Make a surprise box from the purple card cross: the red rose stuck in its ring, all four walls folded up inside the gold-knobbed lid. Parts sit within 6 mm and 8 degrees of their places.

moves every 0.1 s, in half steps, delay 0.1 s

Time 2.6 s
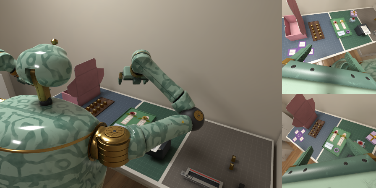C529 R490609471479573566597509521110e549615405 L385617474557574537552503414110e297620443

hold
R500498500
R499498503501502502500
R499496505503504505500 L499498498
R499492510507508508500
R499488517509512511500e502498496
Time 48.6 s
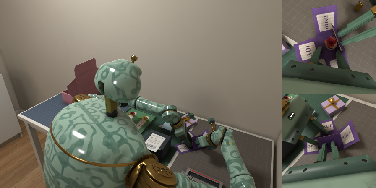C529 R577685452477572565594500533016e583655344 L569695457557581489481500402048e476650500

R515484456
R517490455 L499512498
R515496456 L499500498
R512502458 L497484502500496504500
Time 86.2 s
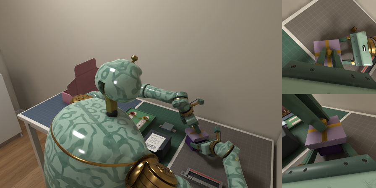C529 R577686453469549581593500536076e578663337 L576674457553585501504499400021e488632496

L500502500
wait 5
R500500500500500500500
hold
hold
hold
R499500498500500500524
hold
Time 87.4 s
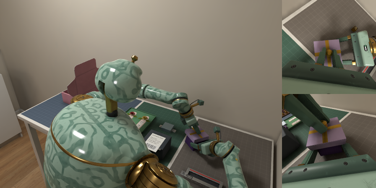C529 R577686453469549581593500536076e578663337 L576675457553585501504499400021e488632496

hold
R498498501
hold
R501498497 L499500498
R503500486497500499500 L499502498
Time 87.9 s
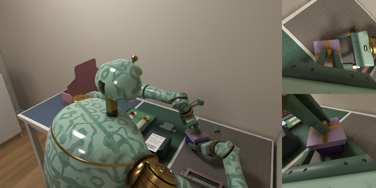C529 R577687453469549581593500536100e578663337 L576675457553585501504499400021e488632496

R508500470495500499500 L499504498
R515490451492500498500 L499506498
R521480441488500496500 L499506498
R520468444484500493500
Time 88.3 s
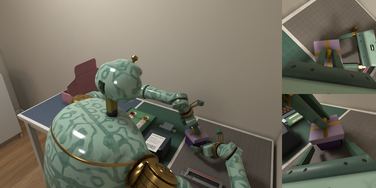C529 R580686447469553579593501536100e579661332 L576676457553585501504499400021e488633496

R518462452479500492500
R513468464480500493500 L498504501
R509478476488500496500
R504490488495500499500
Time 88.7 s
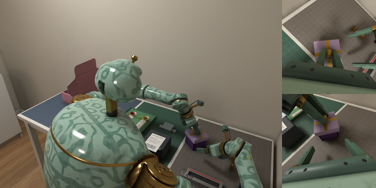C529 R584679436473564572594500535100e583651326 L576676457553585501504499400021e487633496

R502496496497500499500
hold
hold
hold
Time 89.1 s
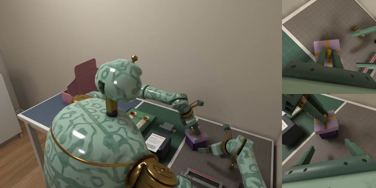C529 R584678435473567570594500535100e583650325 L576676457553585501504499400021e487633496

L500500500500500500500
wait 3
L500500500500500500529
hold
hold
L499498498
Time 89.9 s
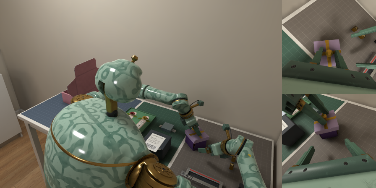C529 R584678435473567570594500535100e583650325 L577676457553585501504499400050e487633496

hold
hold
L497498499
L493488500
L488474500
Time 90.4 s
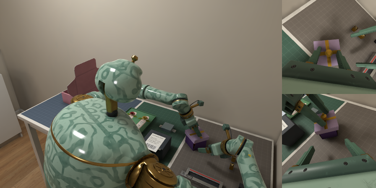C529 R584678435473567570594500535100e583650325 L576676457553585501504499400050e487633496

L480458498
L476446498
L467438496
L459434494
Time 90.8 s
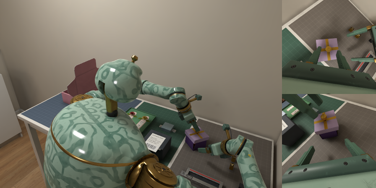C529 R584678435473567570594500535100e583650325 L572666457553585501504499400050e486628498

L463444497
L473460498
L487478498
hold
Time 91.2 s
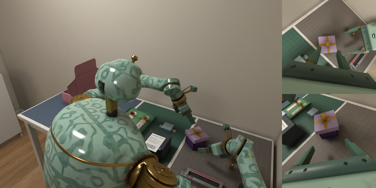C529 R584678435473567570594500535100e583650325 L565655456553585501504499400050e482621501

hold
hold
hold
hold
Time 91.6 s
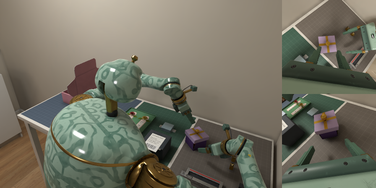C529 R584678435473567570594500535100e583650325 L565655456553585501504499400050e482620501

hold
hold
hold
hold
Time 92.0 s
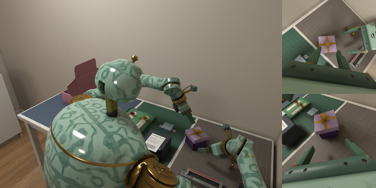C529 R584678435473567570594500535100e583650325 L565655456553585501504499400050e482620501

done
